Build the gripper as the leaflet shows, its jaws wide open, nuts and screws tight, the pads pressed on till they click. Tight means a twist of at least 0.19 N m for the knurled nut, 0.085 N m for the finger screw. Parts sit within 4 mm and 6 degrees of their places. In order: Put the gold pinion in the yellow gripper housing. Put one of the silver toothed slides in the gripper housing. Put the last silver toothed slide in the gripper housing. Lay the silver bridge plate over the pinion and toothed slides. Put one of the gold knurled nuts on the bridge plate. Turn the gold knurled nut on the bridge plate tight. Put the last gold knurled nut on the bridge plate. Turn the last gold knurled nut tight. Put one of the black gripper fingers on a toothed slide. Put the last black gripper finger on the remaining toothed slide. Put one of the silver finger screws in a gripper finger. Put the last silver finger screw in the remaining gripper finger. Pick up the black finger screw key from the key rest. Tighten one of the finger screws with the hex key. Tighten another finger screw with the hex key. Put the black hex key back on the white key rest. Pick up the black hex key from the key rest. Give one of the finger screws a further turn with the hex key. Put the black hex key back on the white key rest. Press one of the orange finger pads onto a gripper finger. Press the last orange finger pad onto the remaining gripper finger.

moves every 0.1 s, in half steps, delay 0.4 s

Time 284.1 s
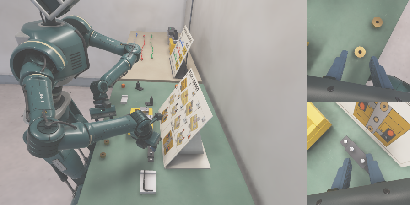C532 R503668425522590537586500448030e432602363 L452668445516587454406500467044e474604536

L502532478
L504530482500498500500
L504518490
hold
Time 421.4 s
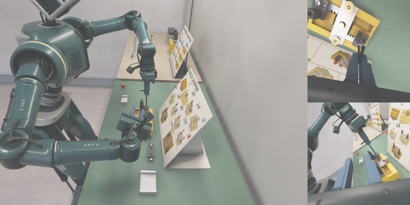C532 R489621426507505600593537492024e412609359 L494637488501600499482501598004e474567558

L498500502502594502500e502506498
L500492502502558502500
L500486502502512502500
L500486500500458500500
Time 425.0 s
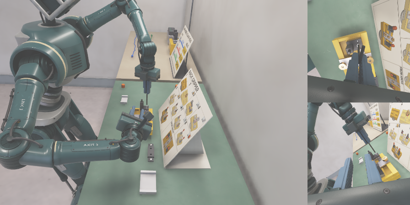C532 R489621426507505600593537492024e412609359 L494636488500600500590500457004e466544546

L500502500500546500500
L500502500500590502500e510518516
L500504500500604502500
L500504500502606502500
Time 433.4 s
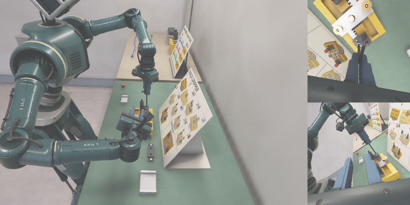C532 R489621426507505600593537492024e412609359 L495637488501600500451501587004e474565558

L500504502504608502500
L498504502504608502500e502510498
L498502502502600502500
L500494502502562502500
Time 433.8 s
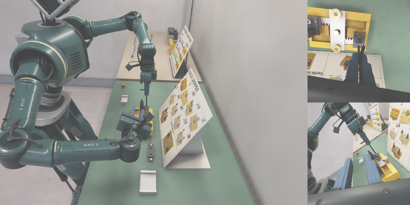C532 R489621426507505600593537492024e412609359 L494637488501600499520501598004e474568559

L500486502502514502500
L500488502502458500500
L500496500500414498500e498486496
L500500500498396498500
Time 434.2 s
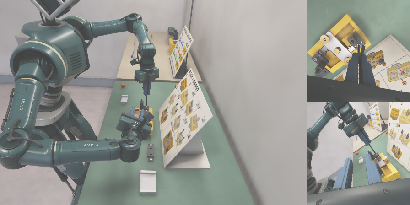C532 R489621426507505600593537492024e412609359 L494637488500600499581500558004e475571559

L500498500498394498500
L500500502498394498500e496480496
L500500500498394498500
L500500500500394498500
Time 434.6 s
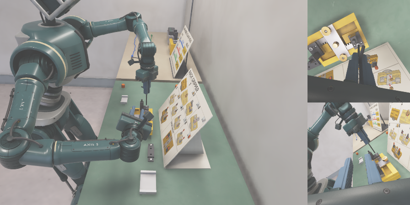C532 R489621426507505600593537492024e412609359 L494635488500600500543500590004e474568559

L500500500500394498500
L502498500498392498500
L500498500498392498500e496482496
L500500502498394498500
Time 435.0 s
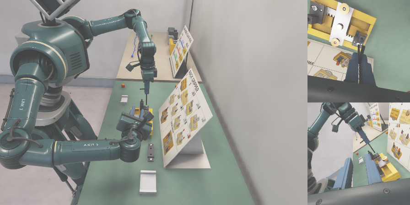C532 R489621426507505600593537492024e412609359 L494635488500600500474500596004e474565558

L500500502498394498500
L500500500498392498500e494480492
L500500500500394498500
L500500500500394498500
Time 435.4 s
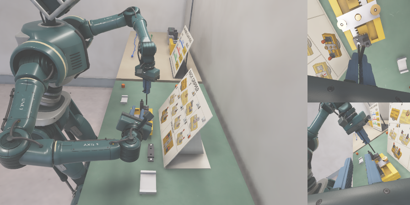C532 R489621426507505600593537492024e412609359 L494635488500600500411500546004e473562557

L500500500498392498500e494480490
L500500500498392498500
L500498500498394498500
L500498500500394498500e490474484
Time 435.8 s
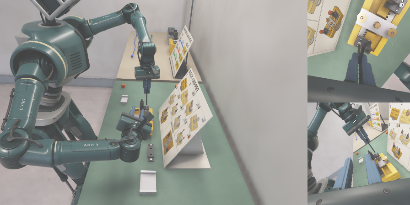C532 R489621426507505600593537492024e412609359 L494635488500600500409500458004e472557555

L500500502500394498500
L502500500498394498500
L500500500498392498500
L500498500498392498500e486470478
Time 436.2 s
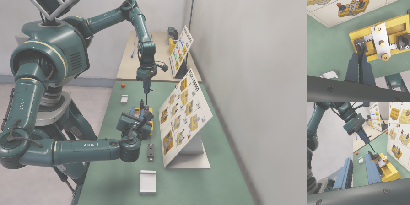C532 R489621426507505600593537492024e412609359 L494635488500600500459500409004e470554554

L500498500500394498500
L502498500500394498500
L502500502498400498500
L500504502498438498500
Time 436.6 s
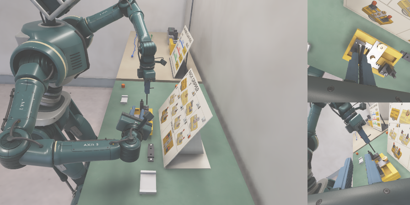C532 R489621426507505600593537492024e412609359 L494635488500600500548500412004e467546549

L498508500500480500500
L500510500
L502510500
L500506500500500500500
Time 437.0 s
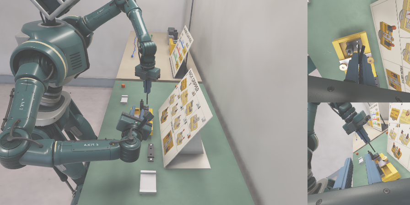C532 R489621426507505600593537492024e412609359 L494635488500600500591500459004e465542545

hold
hold
L500502500500546502500
L500502500502592502500
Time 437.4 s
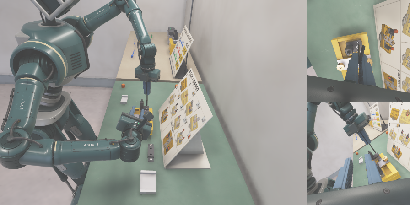C532 R489621426507505600593537492024e412609359 L494637488500600500593500463004e465543544

L500504500502606502500
L498504500500606502500
L498504500500608504500
L498504500502608504500
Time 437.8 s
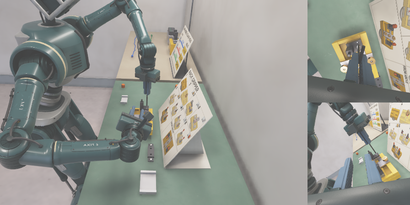C532 R489621426507505600593537492024e412609359 L494637488500600500581500442004e466544545

L498504500502608502500e510522512
L498504502502608502500
L498504502502608504500
L500504500502608504500
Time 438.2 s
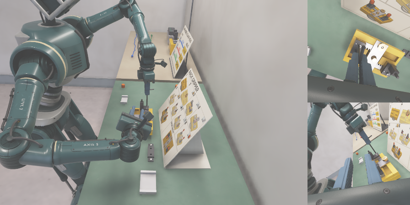C532 R489621426507505600593537492024e412609359 L494637488500600500504500400004e469551551

L500504500502608504500
L498506500500608502500
L498506500500608502500e504518510
L498506500502608504500
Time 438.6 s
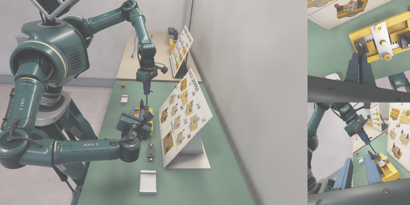C532 R489621426507505600593537492024e412609359 L495637488500600500430500429004e471556554

L498506500502606504500
L498506502502608504500
L498506502502608504500
L498506502502608504500
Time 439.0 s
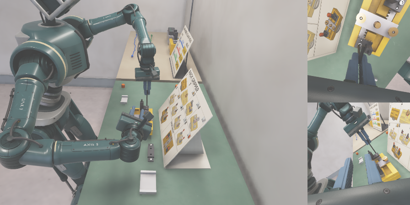C532 R489621426507505600593537492024e412609359 L495637488501600500400501493004e472559556

L498506500502608504500e504514502
L498506500502608504500
L498506502502608502500
L498506502502608502500
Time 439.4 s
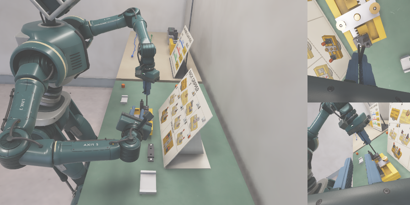C532 R489621426507505600593537492024e412609359 L495637488501600500426501567004e473563557

L498506502504608504500
L498506502504608504500
L498506500502608504500e502510500
L498504500502600504500
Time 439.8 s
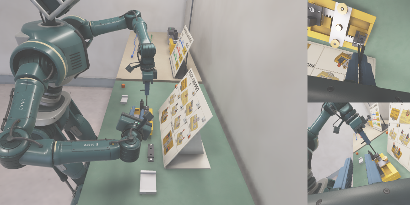C532 R489621426507505600593537492024e412609359 L495637488501600499509501600004e474567559

L498498500502562502500
L498490500500514500500
L500488500500458500500
L500494500500416498500
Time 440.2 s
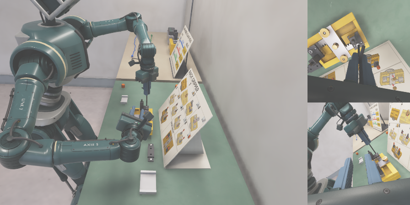C532 R489621426507505600593537492024e412609359 L495637488500600500571500570004e474569559

L500500500500398498500e498486494
L500500502498394498500
L500500500498392498500
L500500502498392498500e496482496
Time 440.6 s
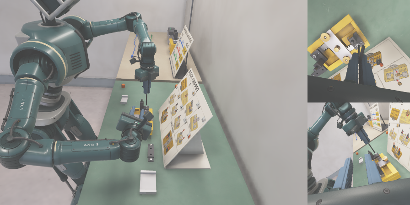C532 R489621426507505600593537492024e412609359 L494635488500600500567500574004e474569559

L500500500498394498500
L500498500498394498500
L500500500498394498500
L500500500498394498500e496482494
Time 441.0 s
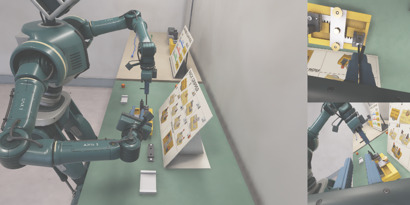C532 R489621426507505600593537492024e412609359 L494636488500600500482500598004e474565558

L500500500500392498500
L500498500498392498500
L502500502498394498500e494480492
L502500502498394498500
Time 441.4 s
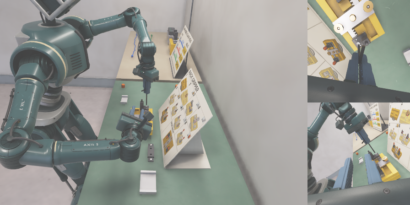C532 R489621426507505600593537492024e412609359 L494636488500600500422500563004e473563558

L500500500500394498500
L500500500498394498500
L500498500498392498500e492476488
L500498500498392498500
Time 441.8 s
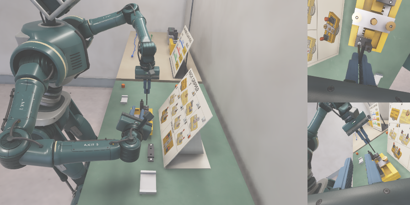C532 R489621426507505600593537492024e412609359 L495635488500600500401500486004e472559556

L500500500500394498500
L500500500500394498500e490476484
L500500500498394498500
L500500500498392498500e486472482
